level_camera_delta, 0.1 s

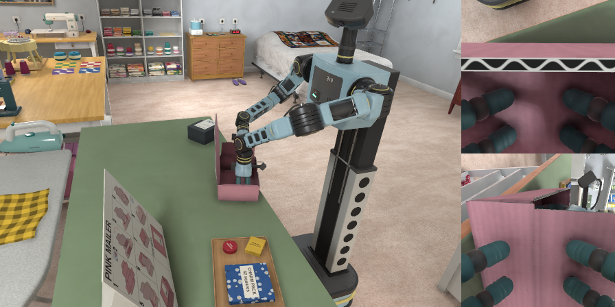R 84 717 1269, 0 35 -94, 0 -94 -35, 44, tips 19 -30 114, 19 30 114, -19 30 114, -19 -30 114. L 78 797 1121, 0 100 0, 0 0 -100, 37, tips 19 26 111, 19 -26 111, -19 -26 111, -19 27 111. Base. Camera 1655, 2 49 87, 100 -4 0

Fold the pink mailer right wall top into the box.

R499503483524500500501t500499500i500500501m500500501r500500500 L501509499500500500506t500505502i500494503m500496502r500503502 B500500500
